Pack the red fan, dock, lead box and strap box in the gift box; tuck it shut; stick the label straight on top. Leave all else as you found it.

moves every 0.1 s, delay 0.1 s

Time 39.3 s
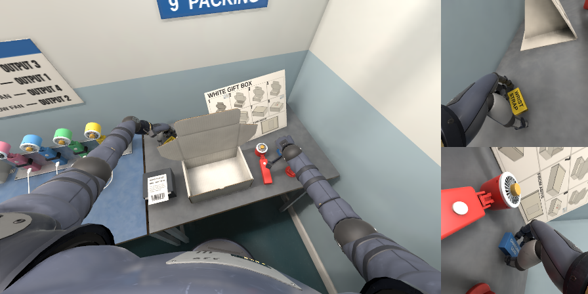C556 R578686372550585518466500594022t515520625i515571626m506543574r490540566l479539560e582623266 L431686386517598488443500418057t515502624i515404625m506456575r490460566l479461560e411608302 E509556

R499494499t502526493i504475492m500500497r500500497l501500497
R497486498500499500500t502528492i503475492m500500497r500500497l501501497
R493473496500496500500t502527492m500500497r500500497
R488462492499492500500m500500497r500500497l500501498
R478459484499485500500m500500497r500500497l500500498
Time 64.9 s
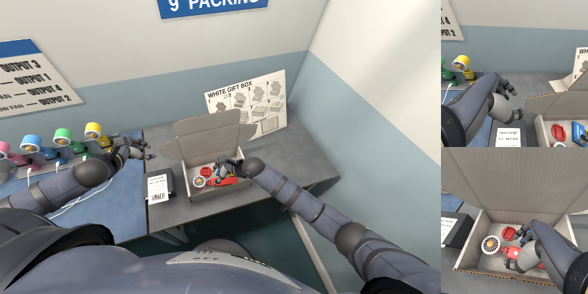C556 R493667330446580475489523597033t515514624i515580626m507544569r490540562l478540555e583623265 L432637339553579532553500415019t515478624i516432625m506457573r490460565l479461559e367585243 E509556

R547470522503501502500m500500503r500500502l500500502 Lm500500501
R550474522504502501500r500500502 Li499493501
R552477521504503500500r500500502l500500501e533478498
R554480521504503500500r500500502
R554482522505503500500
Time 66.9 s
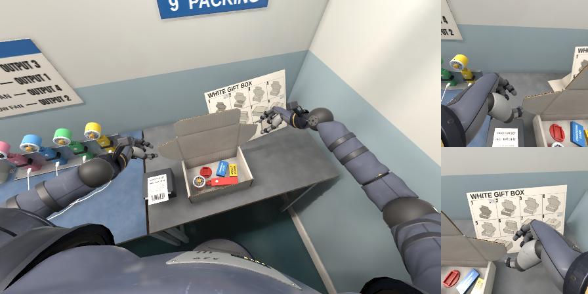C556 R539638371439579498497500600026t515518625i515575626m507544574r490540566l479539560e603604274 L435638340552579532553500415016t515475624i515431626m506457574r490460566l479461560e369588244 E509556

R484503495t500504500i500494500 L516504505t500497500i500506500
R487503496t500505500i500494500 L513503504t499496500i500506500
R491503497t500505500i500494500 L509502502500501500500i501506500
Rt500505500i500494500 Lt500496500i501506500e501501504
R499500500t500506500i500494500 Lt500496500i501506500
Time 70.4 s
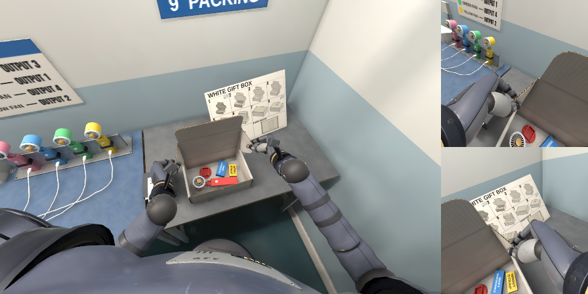C556 R526642348432563539550499587000t518539624i517554626m507545562r490543556l478542551e588628241 L458642329534563570589501455000t517461624i516446626m506455563r490457556l478459551e413625221 E509556

R489513482502508504500 L519513490504492497500t499490497e521505495
R493517483501505503500t500511496 L516517488503495497500e502502501
R496521483500503502500 L512521487501498498500t498491497e498498498
R498524485 L509524488e497496494
R500526488 L507524489
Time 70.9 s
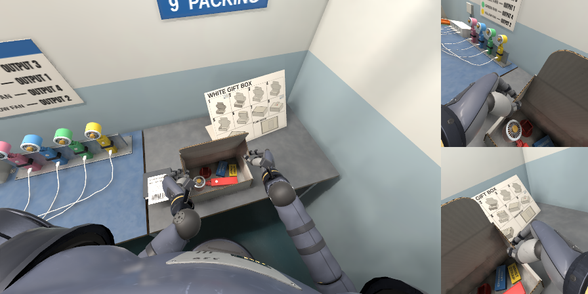C556 R524649340436557551562498579000t518538624i517557627m507545562r490543556l478542551e572633224 L464649323525557578595501469000t516462624i516443627m506455563r490457556l478459551e424626218 E509556

R501526491498497501500 L505525491499503499500
R502525493498496501500 L503524493499504499500i504520493
R502521495498496501500 L501520495499505499500
R502516498 L500515498e495497496
R501510500498498500500t498515496 L500509500e499498496
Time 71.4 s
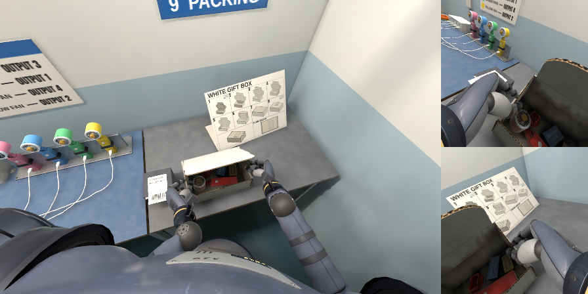C556 R526659336434556550559499580000t519536625i517556627m507545562r490543556l478542551e573632218 L465659318527556578594501466002t517466625i520443627m506455563r490457556l478459551e422624214 E509556

R501507501 L501506501498503499500t498484495e498499498
L501504502e496499500
Le495499501
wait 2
Rt499513496i502485495
R500504501t499504499i500495499
Rt500499500i500501500
R500504501499498500500t500498500i500502500
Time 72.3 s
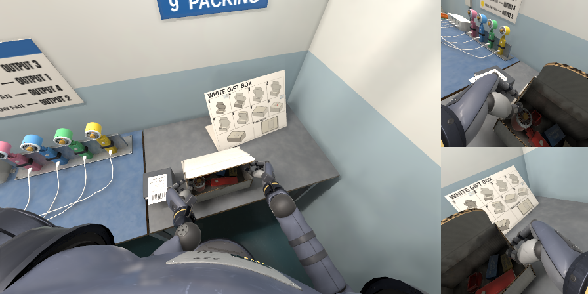C556 R526660335434557549559499581001t518534625i517556627m507545562r490543556l478542551e574632218 L465660317528557577594501466002t517467625i521444627m506455563r490457556l478459551e423624213 E509556

Rt500497500i500504500
R500503500t499497500i499505500
R501503497t498490499i498519499m500499505r500500503l501498503 Lt500484495i498520492
R502502493t497481498i498526496m500498507r500499504l501497504
R504500487t497477498i499523496r500498507l500499504
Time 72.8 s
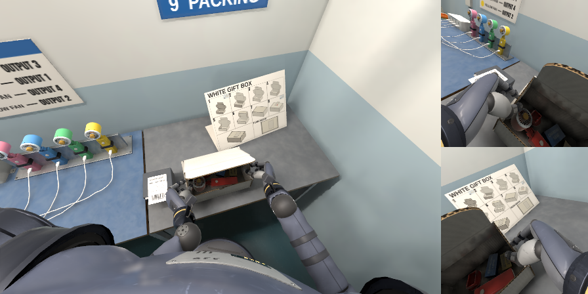C556 R526661334433557548558500581010t518527626i516561628m507545563r490543556l478542551e575631217 L465660317528557577594501466002t516466625i518444627m506455563r490457556l478459551e423624213 E509556

R506498483500499500500t498476499i499523498m500500506r500500504l500499502
R509492485500496498500t499486500i500514501m500500505r500501504l500500502
R511485491501492496500t500494500r500500502
R510473499502487493500r500500502l501500502e555480521
R507463505502482491500t500501500e565472536 Lt499486497
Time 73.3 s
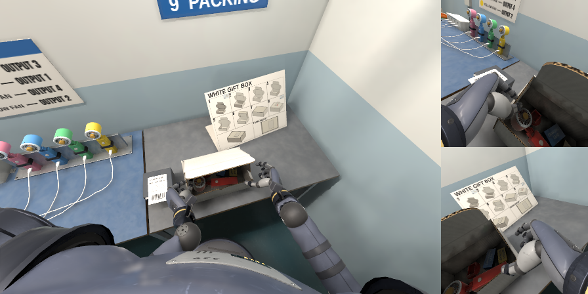C556 R530657327432559544553498585054t515499624i515593625m507543573r490542564l478540556e585627213 L465660317528557577594501465000t517465624i516445627m506455563r490457556l478459551e423624213 E509556

R503459505501480490500r500499501l500500502e560467543
R498460503501480489500m500500501r500499501l500500502e550465544
R493463502501481488500e540466544
R491466501500481488500r500499501
R488470500499481488500
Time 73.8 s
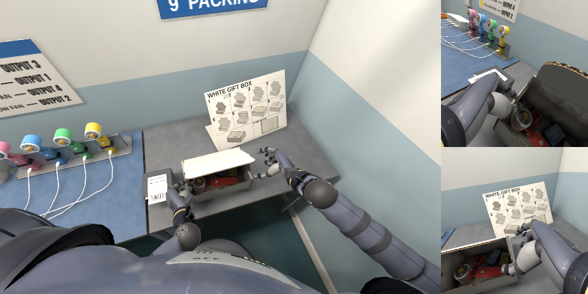C556 R530637328434571522519487597053t515500624i515593625m507543574r490541565l478540559e613610234 L465660317528557577594501465002t517467625i516444627m506455563r490457556l478459551e422624213 E509556

R484475498499481488500 Lt498484495
R479479496499480489500
R475482493499480489500
R470486489498480490500
R466489485498480491500
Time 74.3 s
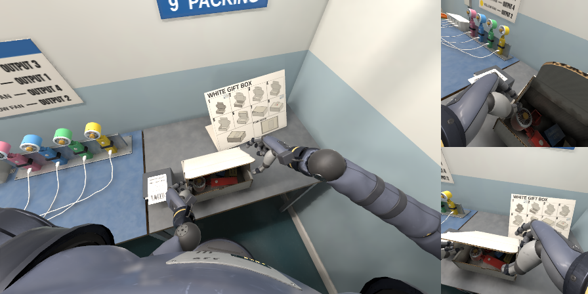C556 R521624324448585499480489597053t515500624i515593625m507543574r490540566l478540559e618599256 L465660317528557577594501465001t516466625i516444627m506455563r490457556l478459551e422624213 E509556

R464493481498481492500
R464496478498482492500
R467499476498483493500 Lt498486496
R471502475499486495500
R483507479499492497500
